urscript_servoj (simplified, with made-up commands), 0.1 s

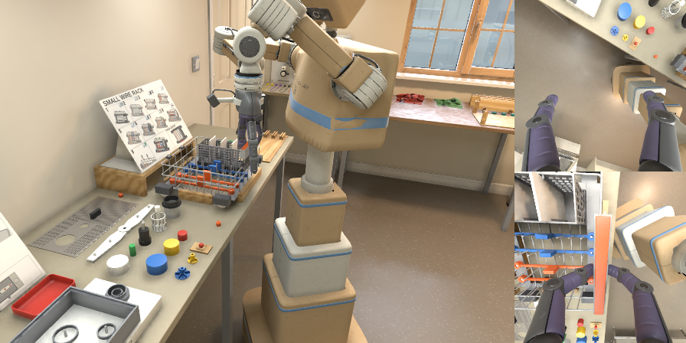R joints 100 15 -105 135 -74 -2 59, 240 -149 192, 0 0 -100, -86 50 0, 13, tips 0 -15 145, 0 15 146. L joints 130 -12 103 94 84 38 -79, 370 423 397, 0 0 -100, 0 -100 0, 126, tips 0 75 146, 0 -74 147. Torso joints 646. Base. Camera 529 1186 725, -21 -88 -43, -98 22 3
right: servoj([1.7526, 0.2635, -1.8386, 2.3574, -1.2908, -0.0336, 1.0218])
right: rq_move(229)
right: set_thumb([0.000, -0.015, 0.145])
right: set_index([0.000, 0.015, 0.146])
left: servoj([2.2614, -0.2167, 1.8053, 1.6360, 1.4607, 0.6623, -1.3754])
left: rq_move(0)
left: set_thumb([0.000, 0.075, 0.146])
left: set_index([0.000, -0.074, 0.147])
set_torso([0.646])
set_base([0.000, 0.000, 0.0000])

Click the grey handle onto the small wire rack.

right: servoj([1.7436, 0.2879, -1.8398, 2.3353, -1.2805, -0.0324, 0.9763])
right: rq_move(255)
right: set_thumb([0.000, 0.011, 0.130])
right: set_index([0.000, -0.024, 0.120])
set_base([0.000, 0.000, -0.0001])
